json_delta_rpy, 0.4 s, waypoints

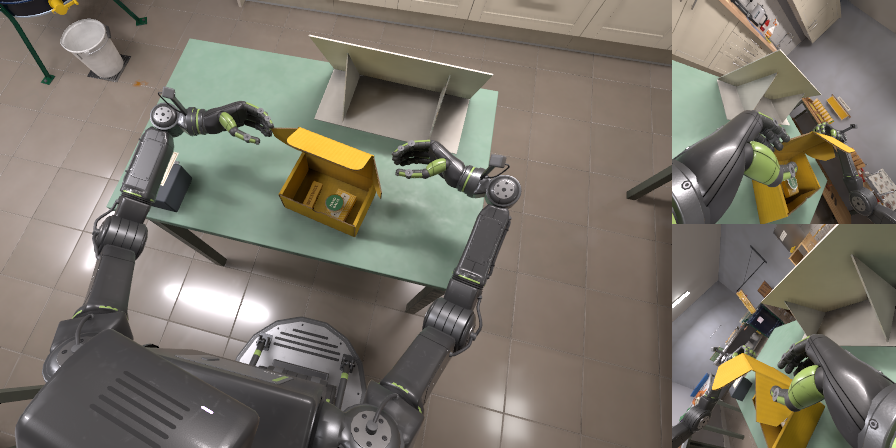R 580 -187 184, -34 93 -12, 94 33 -8, 28, tips 15 25 124, 21 68 125, 4 68 125, -13 69 122, -27 71 109. L 591 142 182, -38 -92 -11, -92 38 8, 30, tips 15 -25 125, 22 -74 126, 4 -66 124, -13 -69 121, -27 -71 109. Base. Camera 165 -174 909, 32 12 -94, 24 -97 -4

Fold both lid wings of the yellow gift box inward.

{"right": {"position": {"x": 0.4, "y": 0.0, "z": -0.3}, "thumb": {"thumb_x": -0.1, "thumb_y": 0.4, "thumb_z": -0.2}, "index": {"index_x": 0.0, "index_y": 0.1, "index_z": 0.8}, "middle": {"middle_x": 0.0, "middle_y": -0.1, "middle_z": 0.0}, "ring": {"ring_x": 0.0, "ring_y": -0.1, "ring_z": 0.0}, "little": {"little_x": 0.0, "little_y": -0.2, "little_z": 0.0}}, "left": {"position": {"x": 6.1, "y": 14.7, "z": -10.7}, "rotation": {"roll": 0.6, "pitch": -1.6, "yaw": 6.7}, "grip": 0.30, "thumb": {"thumb_x": 0.1, "thumb_y": 0.2, "thumb_z": -0.3}, "index": {"index_x": -1.5, "index_y": 18.1, "index_z": -4.6}, "middle": {"middle_x": -1.0, "middle_y": -12.9, "middle_z": 3.0}, "ring": {"ring_x": 0.0, "ring_y": -0.1, "ring_z": 0.0}, "little": {"little_x": 0.0, "little_y": -0.1, "little_z": 0.0}}, "base": {"forward": -0.2, "left": -0.4, "turn_left": 0.0}}
